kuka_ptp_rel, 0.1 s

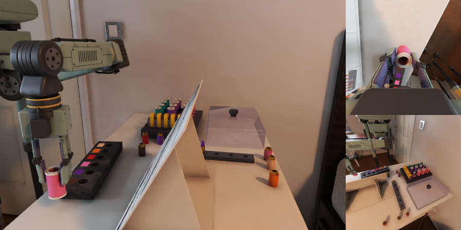R joints -9 105 85 103 -105 -91 -23, 577 -344 96, 0 0 -100, -95 -30 0, 36. Torso joints 591. Base. Camera 925 -797 377, -18 94 -28, 98 18 -1

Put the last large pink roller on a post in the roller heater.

PTP_REL {A1 -3.37, A2 -0.12, A3 -1.36, A4 1.46, A5 -0.31, A6 -0.88, A7 1.60}
GRIP(26.2)
SET_torso({t1 0.8})
